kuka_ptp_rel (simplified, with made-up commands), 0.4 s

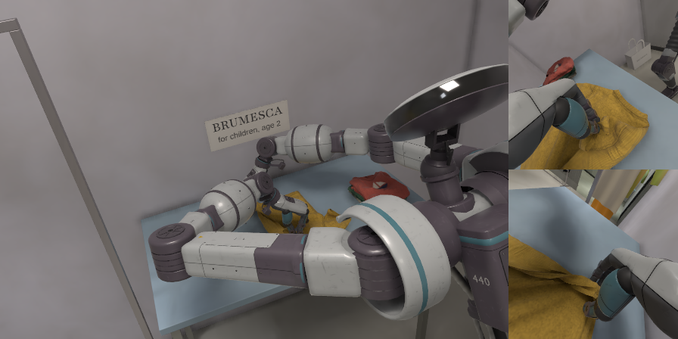R joints 108 5 -91 48 107 -60 -51, 873 151 31, 0 -11 -99, 5 99 -11, 46, tips 22 25 153, 30 91 155, 6 91 154. L joints 109 50 -96 104 111 -55 -58, 630 106 40, -1 1 -100, 20 98 1, 0, tips 21 -47 154, 29 -63 155, 6 -61 154. Torso joints 421. Base. Camera -385 609 1030, 80 -30 -53, -42 -90 -13

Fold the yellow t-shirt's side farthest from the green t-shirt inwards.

R: PTP_REL {A1 1.78, A2 0.52, A3 -1.53, A4 1.25, A5 -1.77, A6 -2.33, A7 2.38}
R: GRIP(45.3)
